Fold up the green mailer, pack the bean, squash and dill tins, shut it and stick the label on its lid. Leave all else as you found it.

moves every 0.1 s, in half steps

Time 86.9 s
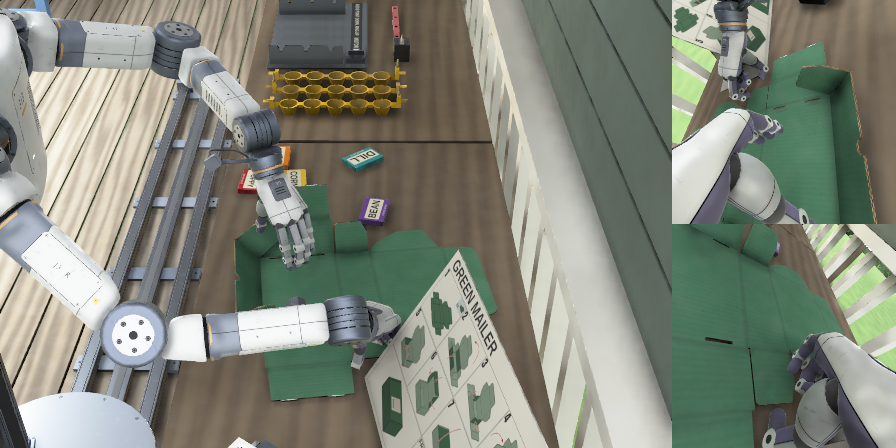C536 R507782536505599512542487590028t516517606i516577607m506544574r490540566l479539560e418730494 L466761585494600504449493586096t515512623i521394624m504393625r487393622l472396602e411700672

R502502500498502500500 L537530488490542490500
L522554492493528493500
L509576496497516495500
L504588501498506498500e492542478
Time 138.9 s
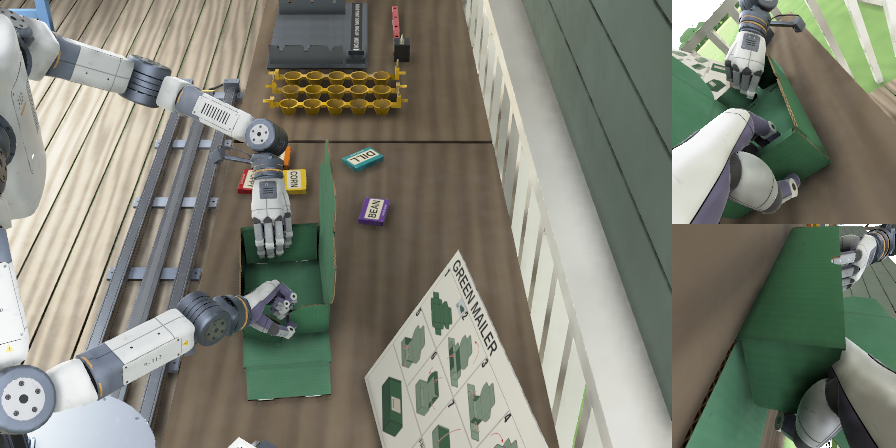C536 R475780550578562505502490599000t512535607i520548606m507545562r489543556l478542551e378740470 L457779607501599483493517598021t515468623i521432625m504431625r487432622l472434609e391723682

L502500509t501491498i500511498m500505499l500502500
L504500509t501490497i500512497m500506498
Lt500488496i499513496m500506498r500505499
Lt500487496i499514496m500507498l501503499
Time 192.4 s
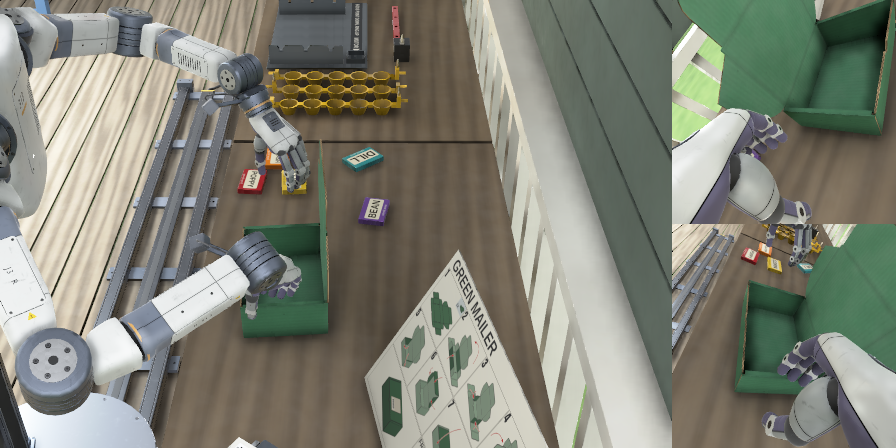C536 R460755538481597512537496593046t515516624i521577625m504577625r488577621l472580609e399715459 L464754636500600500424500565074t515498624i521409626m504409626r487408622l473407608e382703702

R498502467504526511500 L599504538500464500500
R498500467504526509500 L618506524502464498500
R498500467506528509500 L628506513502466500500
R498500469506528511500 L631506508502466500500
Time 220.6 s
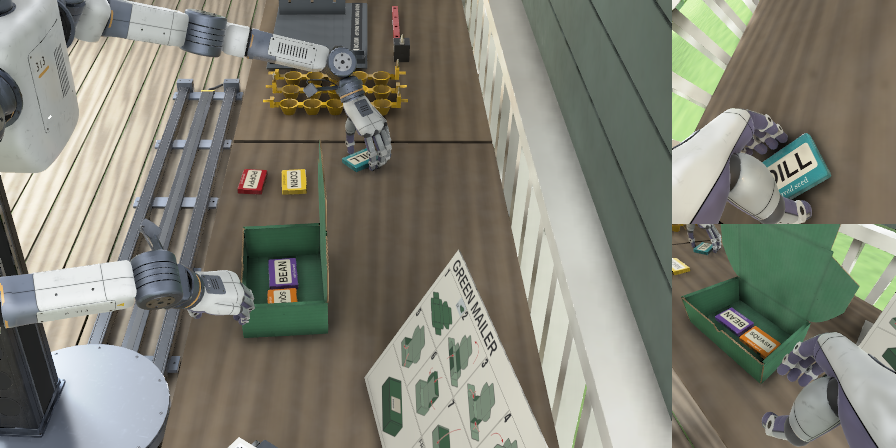C536 R442754534483591539591500541046t515516624i521577625m504577625r488577621l472580609e351701479 L509782697500600500440500580070t515496625i521411625m504411626r487411621l473411609e420711715

Li500505500r500505500l500508501
Lt500496500i500505500m500505500r500505500l500506500
Li500505500m500505500r500505500l500506500
Lt499496500i500505500m500505500r500505500l500505500
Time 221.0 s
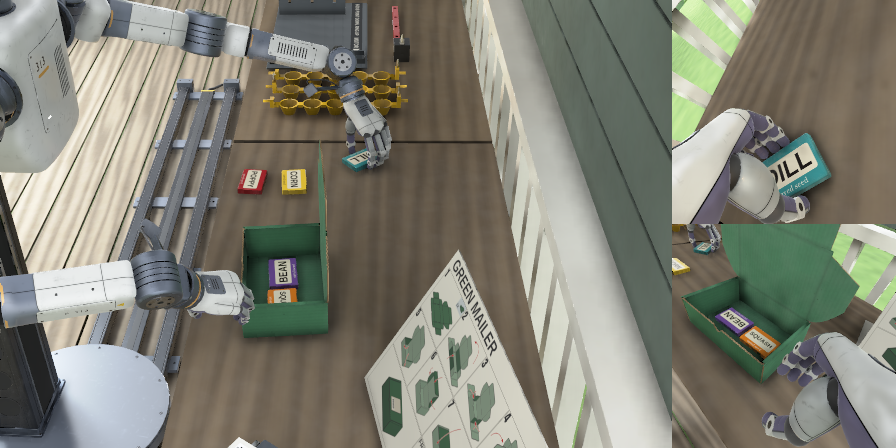C536 R442754534483591539591500541046t515516624i521577625m504577625r488577621l472580609e351701479 L509782697500600500440500580059t516492625i521417625m504417626r487417621l473420609e420711715

Lt499496500i500505500m500505500r500505500l500505500
Lt500496500i500505500m500506500r500505500l500506500
Lt500496500i500505500m500506500r500505500l500505500
Lt500501500i500500499m500506500r500505500l500505500
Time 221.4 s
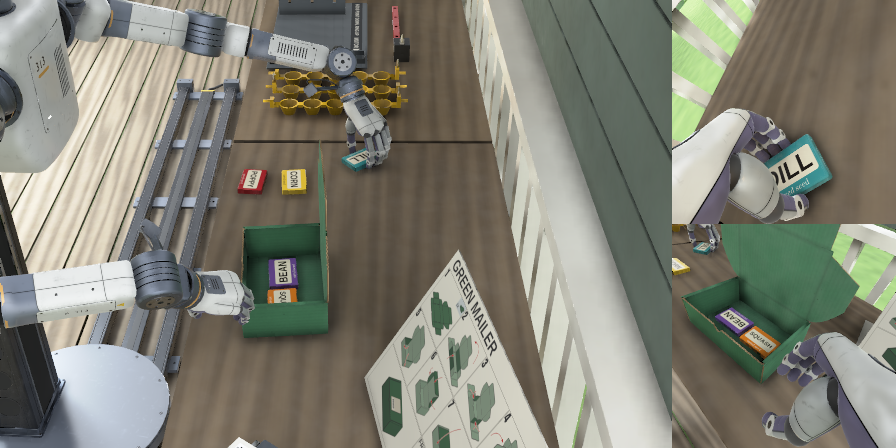C536 R442754534483591539591500541046t515516624i521577625m504577625r488577621l472580609e351701479 L509782697500600500440500580053t515490625i521422626m504422626r487422622l473426609e420711715

Lt500492499i500503499m500501499r500502500l500499500
Lt501482498i500507499m500502499
L500498500t501474496i500511499m500503498r500502500
L500488500t500477497m500505499
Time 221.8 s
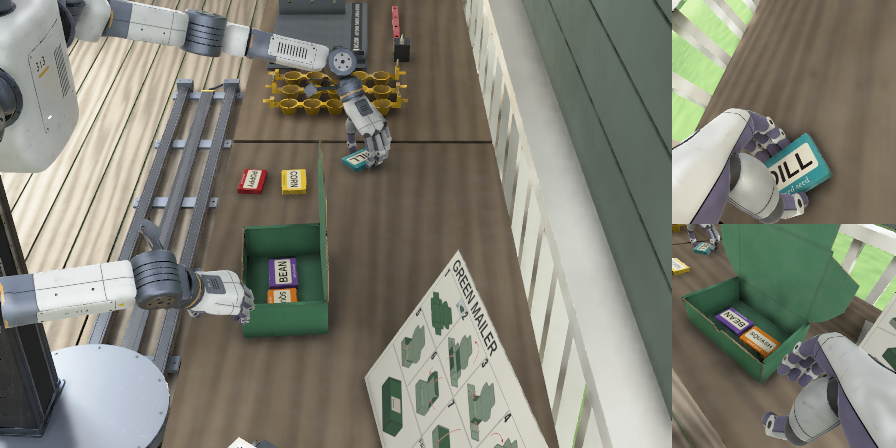C536 R442754534483591539591500541046t515516624i521577625m504577625r488577621l472580609e351701479 L509782697500600500440500580051t516487624i521421625m504421625r487422622l473425609e420711715

L500474500t500477496i499514498m500508498l500502500
L500450500
L500436500
L500454500i500514498e494474523
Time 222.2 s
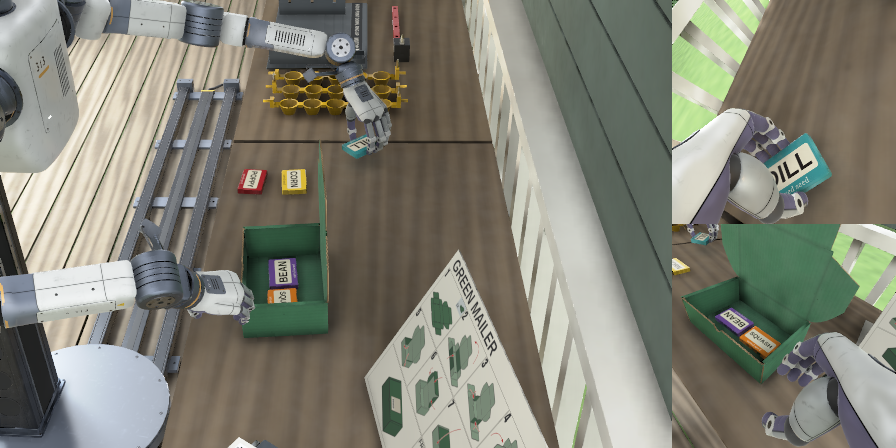C536 R442754534483591539591500541046t515516624i521577625m504577625r488577621l472580609e351701479 L509771698500600500440500580050t516487624i520422625m503422625r487422622l473427609e418707720

hold
hold
hold
L498466498
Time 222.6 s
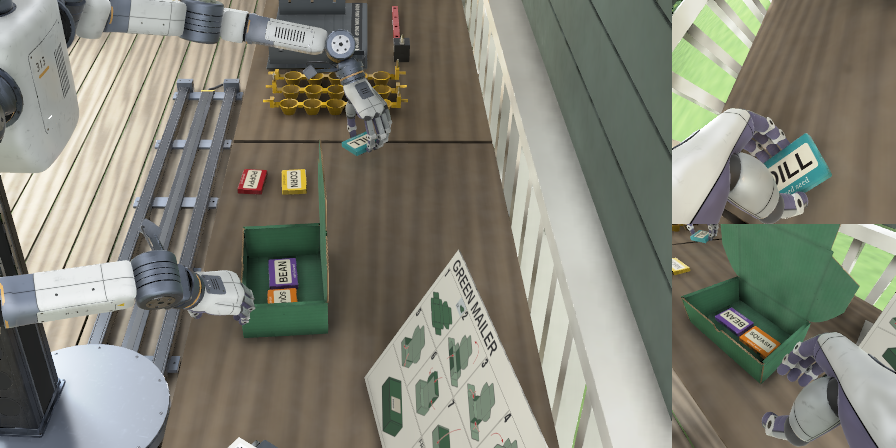C536 R442754534483591539591500541046t515516624i521577625m504577625r488577621l472580609e351701479 L509771697499600500440500580050t516487624i521422625m503422625r487422622l473427609e418705721

L491434493500498500500
L474434476500490498500
L451460456500484500500t499477496r501504499
L435480439500480500500
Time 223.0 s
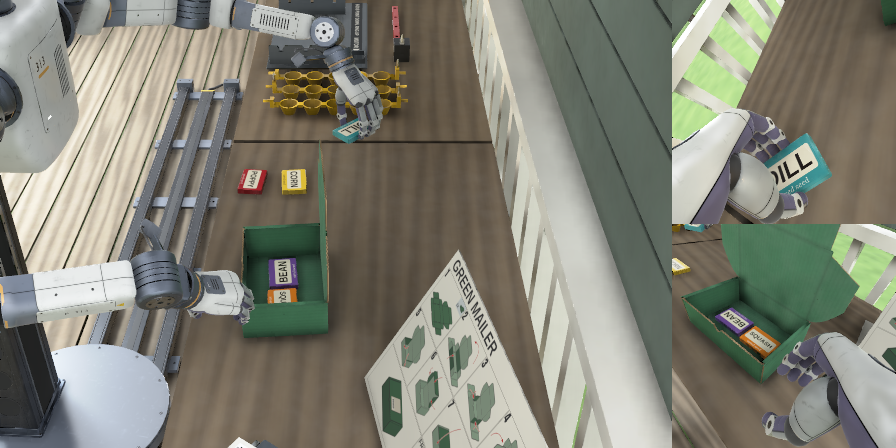C536 R442754534483591539591500541046t515516624i521577625m504577625r488577621l472580609e351701479 L502759691500600500434500575050t515488624i521422625m503422625r487422622l473427609e412701731

L427488429500476500500
L422492424498474500500
L429490429498476500500
L454494453
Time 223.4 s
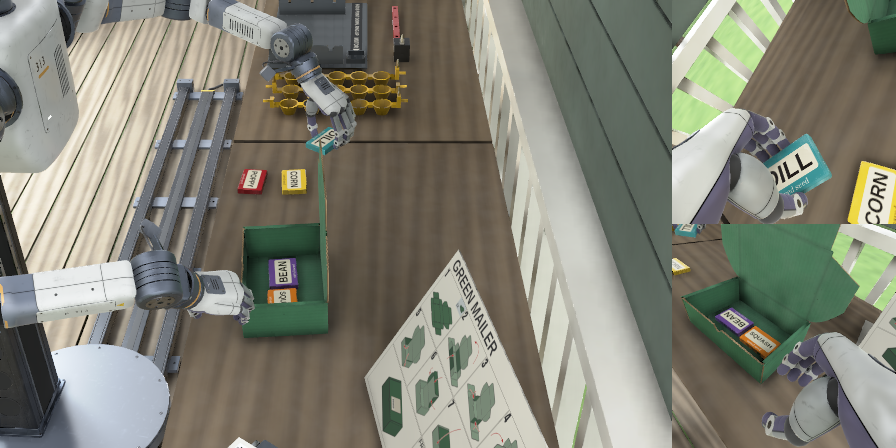C536 R441754534483591539591500541046t515516624i521577625m504577625r488577621l472580609e351701479 L487757676501600500422500563050t515488624i521422625m504422625r488422622l473427609e403698739

L483498483498494502500e498492504
hold
L502500500
B500499501
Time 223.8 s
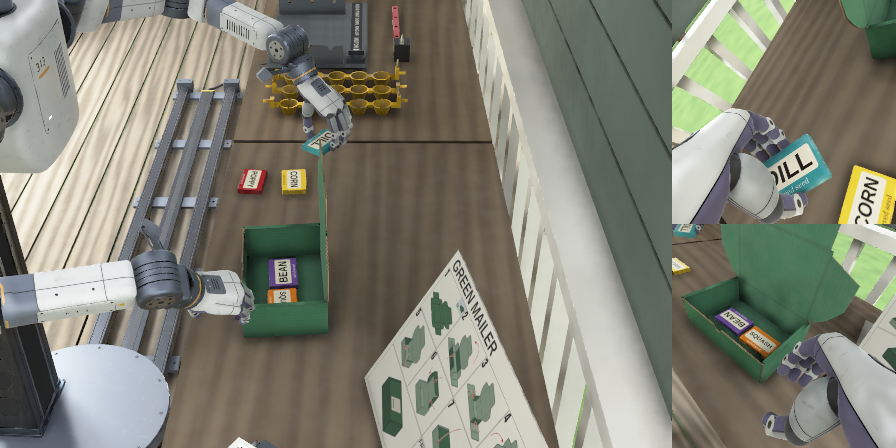C536 R442754534483591539591500541046t515516624i521577625m504577625r488577621l472580609e351701479 L486757676500600500421500561050t515488624i521422625m504422625r488422622l473427609e403697740

B501491507
B501476518
B501461529
B501451537
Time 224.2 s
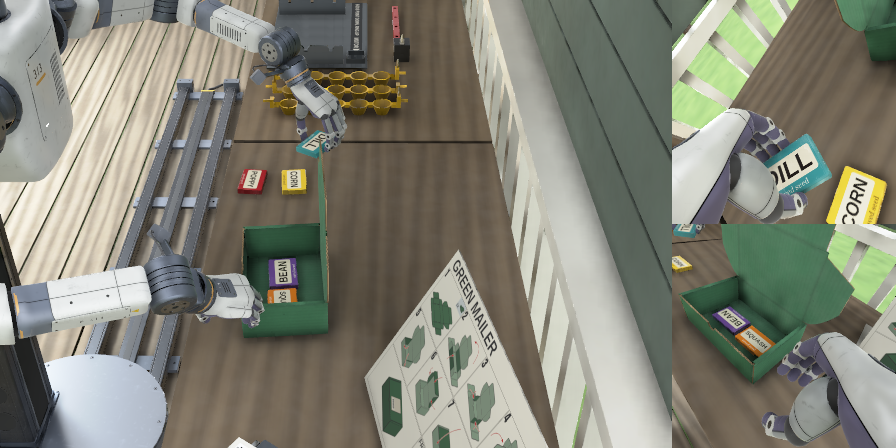C536 R446753529480591537589500547046t515516624i521577625m504577625r488577621l472580609e358701470 L482757674500600499417500556050t515488624i521422625m504422625r488422622l473427609e396697734

B499447540
B498450538
B498460531
B498475520
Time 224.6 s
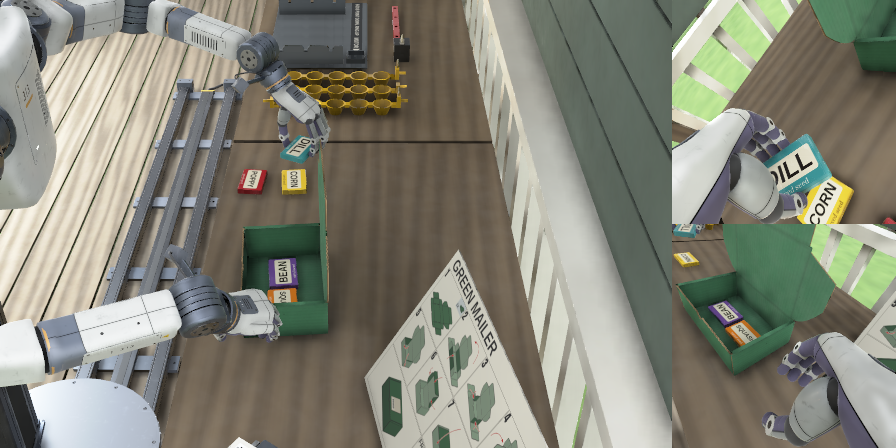C536 R453754520477591535583500556046t515516624i521577625m504577625r488577621l472580609e372701453 L473757668500600500412500547050t515488624i521422625m504422625r488422622l473427609e381697719

B498490508
hold
hold
hold
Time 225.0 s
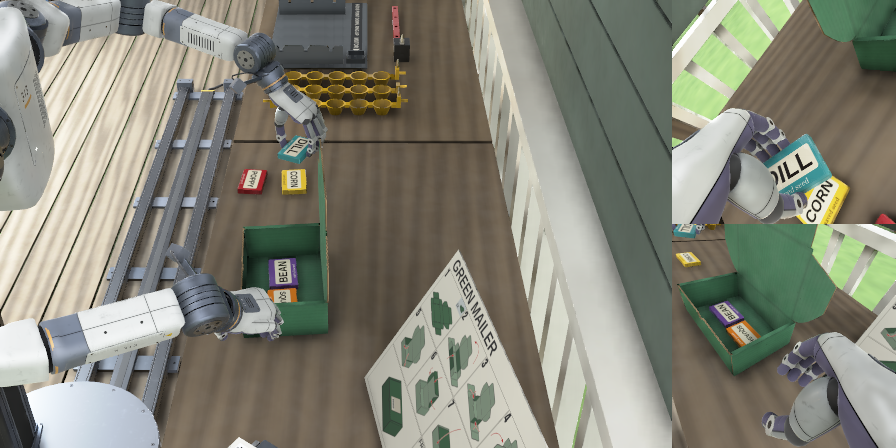C536 R453753521476591535583500556046t515516624i521577625m504577625r488577621l472580609e374701451 L472757669500600500412500547050t515488624i521422625m504422625r488422622l473427609e379697717

hold
hold
hold
hold
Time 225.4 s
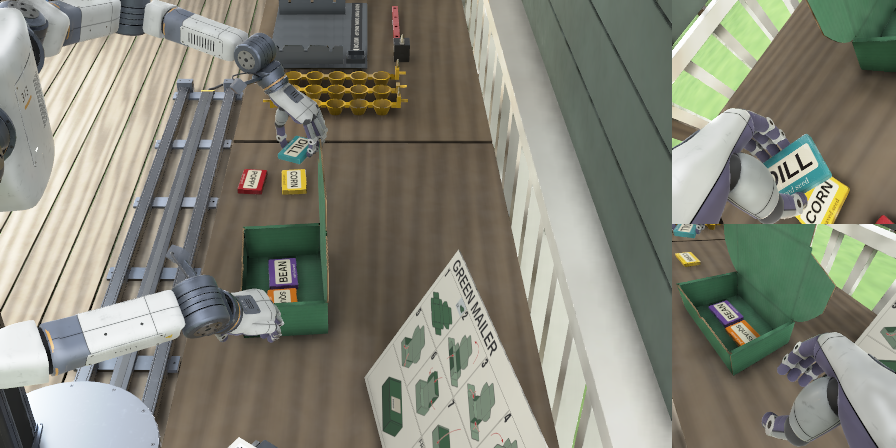C536 R453754521476591535583500556046t515516624i521577625m504577625r488577621l472580609e374701451 L472757668500600500412500547050t515488624i521422625m504422625r488422622l473427609e379697717

hold
hold
L497500492500498500500
L483498450500488500500
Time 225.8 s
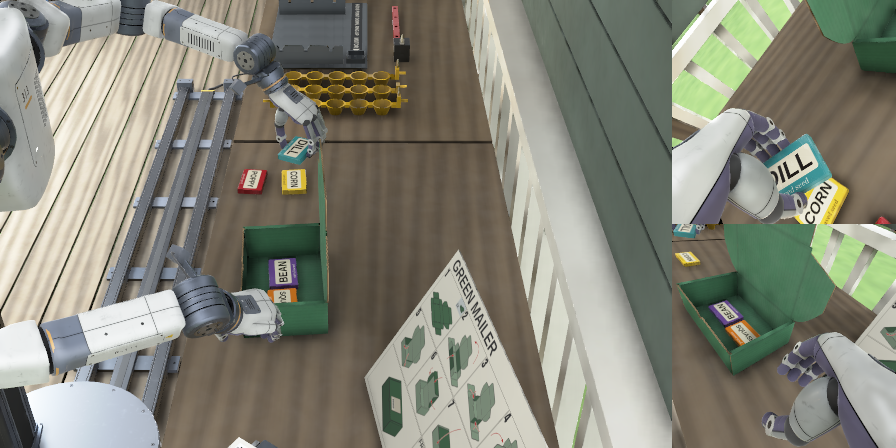C536 R453754521476591535583500556046t515516624i521577625m504577625r488577621l472580609e374701451 L472757667500600500411500545050t515488624i521422625m504422625r488422622l473427609e379697717

L470498404500476500500
L462498378500470500500
L463496374500470500500
L468496376500472500500
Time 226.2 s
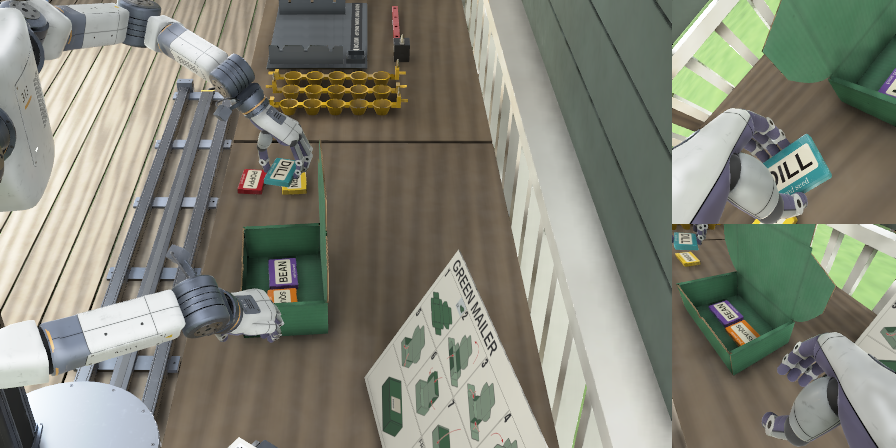C536 R453754521476591535583500556046t515516624i521577625m504577625r488577621l472580609e374701451 L464757642500600500404500527050t515488624i521422625m504422625r488422622l473427609e384702712

L476498377500472500500t499477496m501507499r500503499
L489500376500476500500e576538423
L497500375500480500500
L505500372500482500500
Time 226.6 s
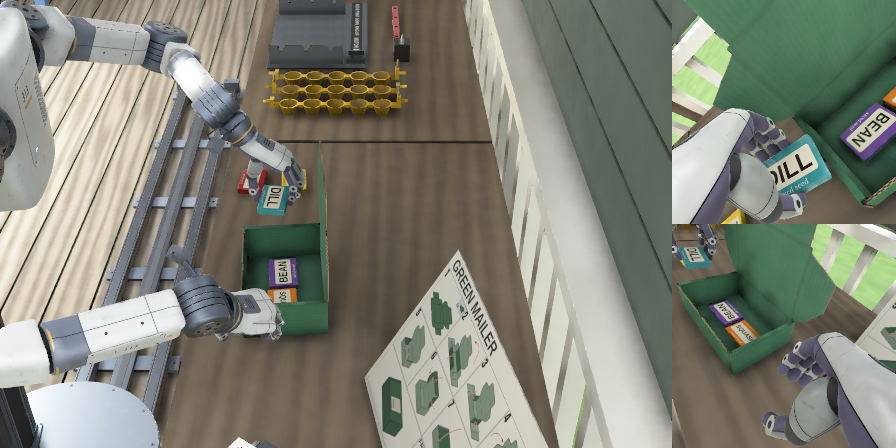C536 R453754521476591535583500556046t515516624i521577625m504577625r488577621l472580609e374701451 L462756616500600500401500510050t514488624i521422625m504422626r487422621l473427609e399710697

R508500501502504500500 L509502372500482502500
R544500504514520505500 L513504375500484500500e567520378
R583502511527536509500 L512506379500486500500
R605504513533546511500 L513518393500488500500
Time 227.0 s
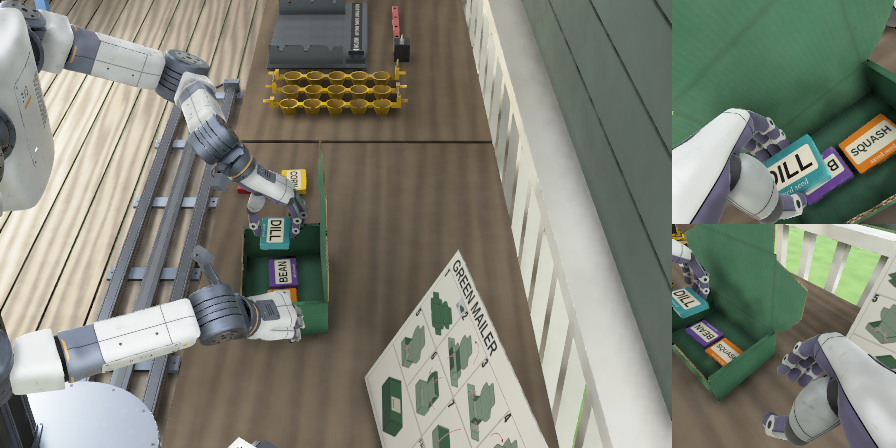C536 R465754523480584550591498541046t515516624i521577625m504577625r488577621l472580609e377708454 L465758590500600500400500498050t514488624i521422625m504422626r487422621l473427609e413716672

R607504513533548511500 L513534415500490500500
R607502515533550509500 L511560447500492500500
R599502516531546509500 L509578475e492528465
R561502510519528506500 L507578493e487524487
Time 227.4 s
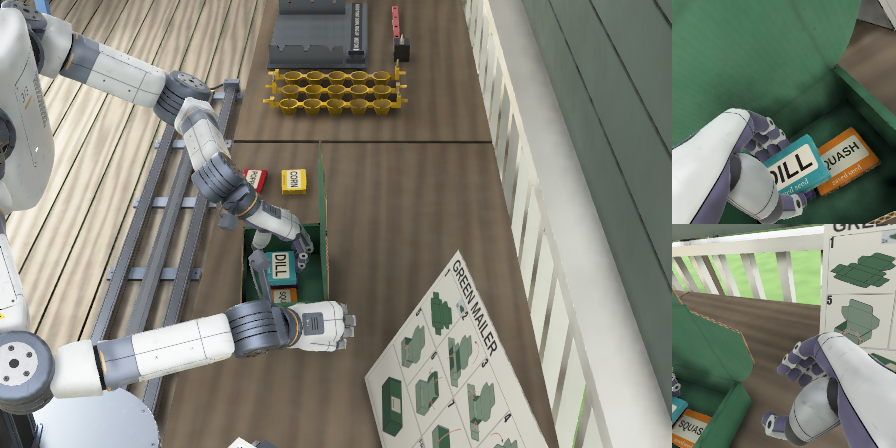C536 R487754527494569572600500509046t515516624i521577625m504577625r488577621l472580609e386719463 L467771580499600500400499494050t514488624i521422625m504422626r487422621l473427609e415721657

R524502504 L502566498e487522493
L500536500
L498512500t501477497r500503500
R498500500500502500500
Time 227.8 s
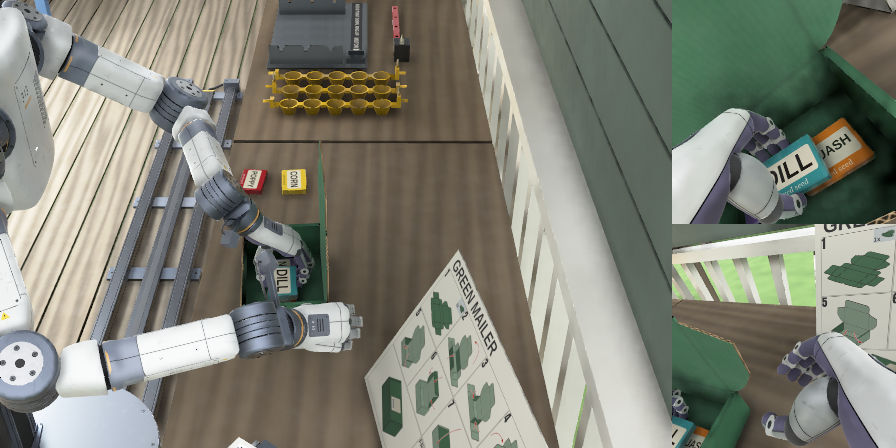C536 R488754527495568573600500507046t515516624i521577625m504577625r488577621l472580609e387721465 L467777579500600500400500494050t514488624i521422625m504422626r487422621l473427609e413724656

hold
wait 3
Lt501488499i500507499m500504499r500502500
Lt500500499i500501500m500501500r500501500
Lt500502500i500498500m500498500r500498500l500498500
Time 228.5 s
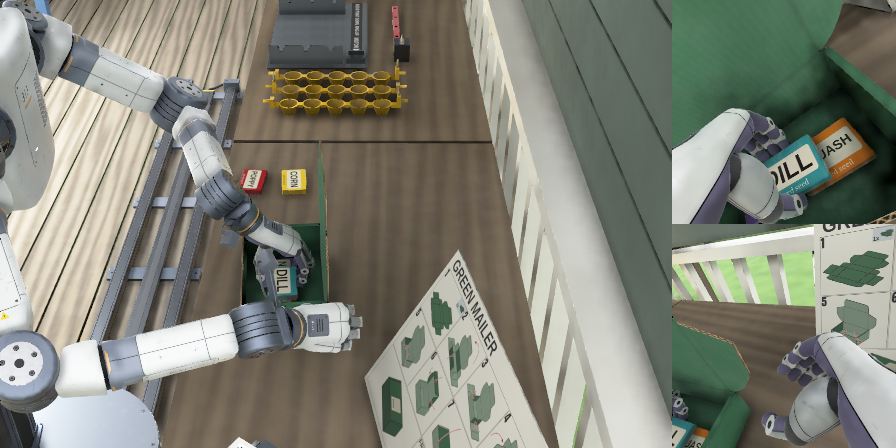C536 R488754527495568573600500506046t515516624i521577625m504577625r488577621l472580609e387720464 L467778579500600500400500494052t514489624i521422625m504422626r487422622l473427609e413724656

Lt500504500i500495500m500495500r500495500l500495500
Lt500508500i500489500m500488500r500488500l500486500
Li500490500r500490500l500483499
Lt501504500m500494500l500488499
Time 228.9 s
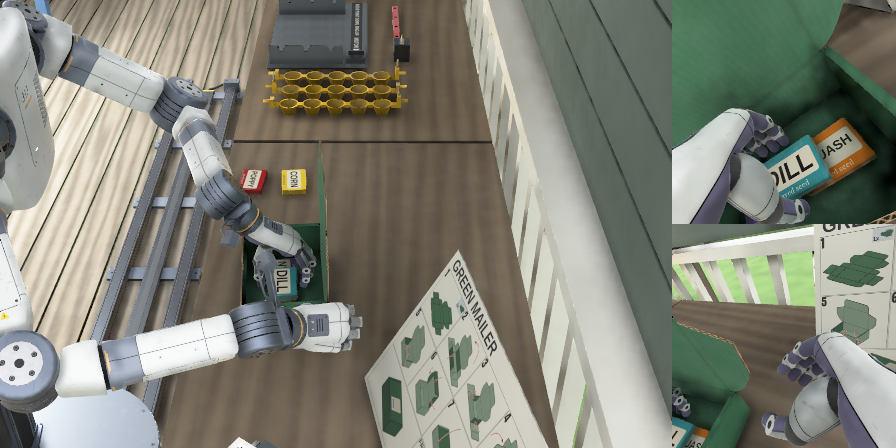C536 R488754527495568573600500506046t515516624i521577625m504577625r488577621l472580609e387720464 L467777579500600500400500494069t514496624i521413625m504412626r487412622l472414609e413724656

Lt501500500i500498500
L500488500l500499500
L500464500l500501500
L500458500t500499500l500499500
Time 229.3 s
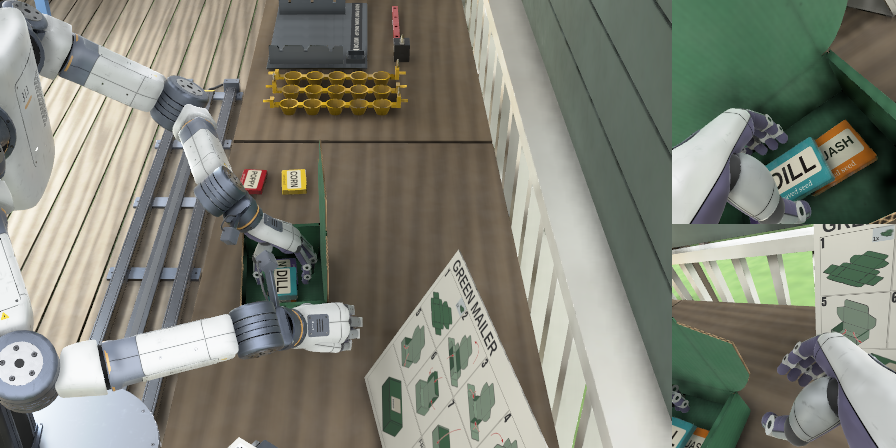C536 R488754527495568573600500506046t515516624i521577625m504577625r488577621l472580609e387720464 L467776579500600500400500494071t515497624i521411625m504410626r487410622l472408608e413723657

L500476500l500499500
Ll501500500
Ll500501500
hold
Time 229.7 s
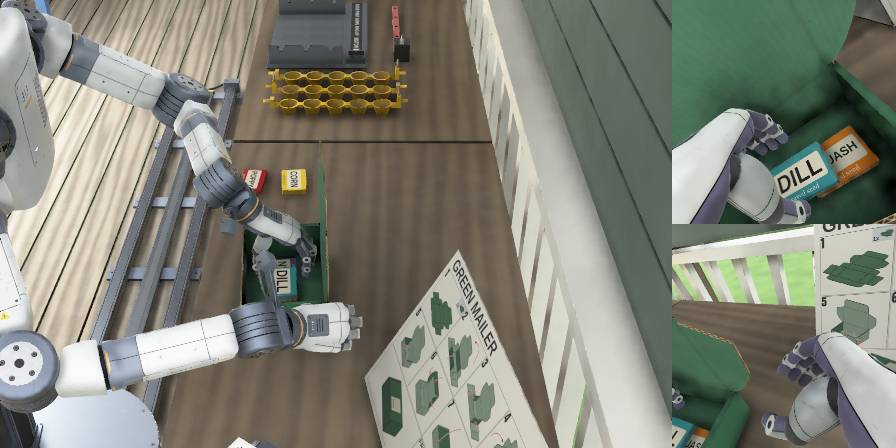C536 R488754527495568573600500506046t515516624i521577625m504577625r488577621l472580609e387720464 L467771579500600500400500494070t515496624i521411625m504411626r487410621l473409608e414722657

L498500504500510500500t500488500i500512500m500512499r500512500l500507501
R502498500 L493500511500528500500l500508501
R502498502 L488500515500542500500t500495500i500502500m500500499r500506500l500505501e497482554
L488500517500548500500t501483498i500507499m500503499r500503500l500505500
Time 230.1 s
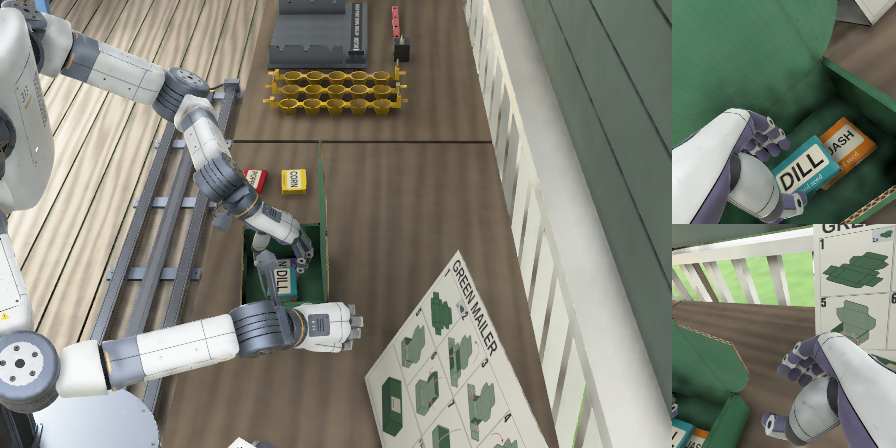C536 R488753527496568573600500506046t515516624i521577625m504577625r488577621l472580609e387720465 L466771581500600500401500511051t515486624i521420625m504420625r487421622l473416609e413721663

L488500517500548500500t500498500i500503500m500501500l500504500
L488500517500546500500t501484498i499512499m500508500
L488498517500546500500t499505501i500500501m500503501
L488498517500548500500i500498500
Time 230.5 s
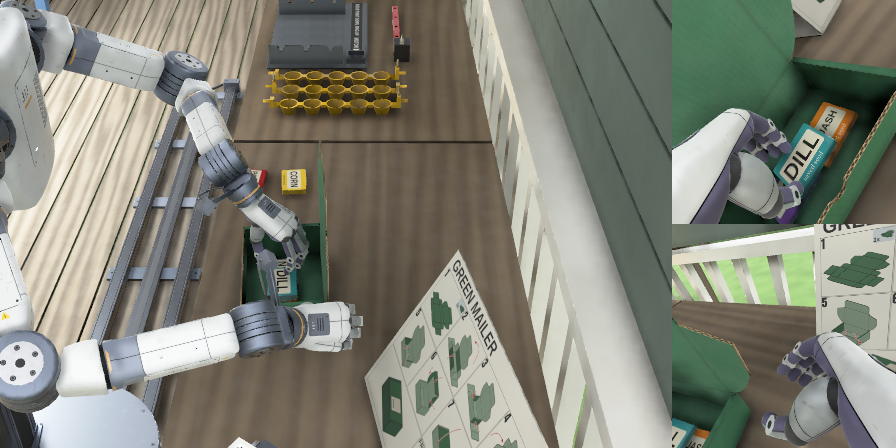C536 R488754527495568573600500506046t515516624i521577625m504577625r488577621l472580609e387720465 L464771585500600501410500544035t516475623i521427625m504423625r487422622l473420609e412717673

R500500500498500500500 L490500515498544500500e498472538
L492502515498538500500t500504500
L493510511500532500500
L493520507500524500500
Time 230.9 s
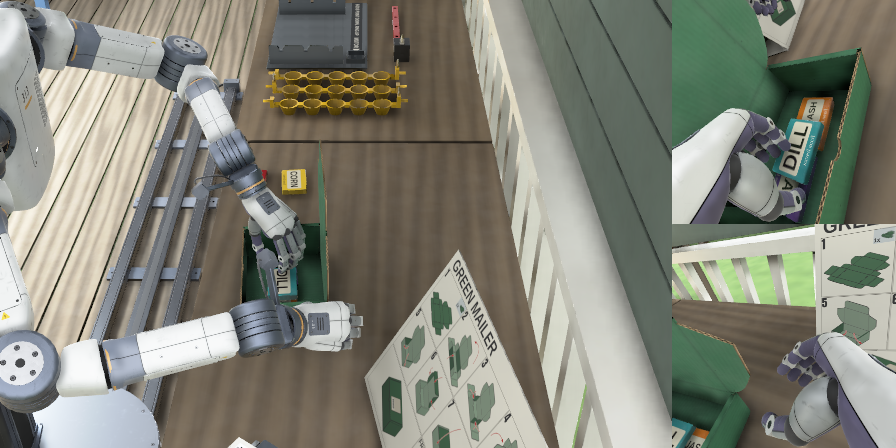C536 R488754527496568573600500506046t515516624i521577625m504577625r488577621l472580609e388720464 L462772588501600500427500568045t515484624i521423625m504423625r487422622l473420609e412712680

L495530506500514502500
L498536504
L500530500
L498528502m500498501
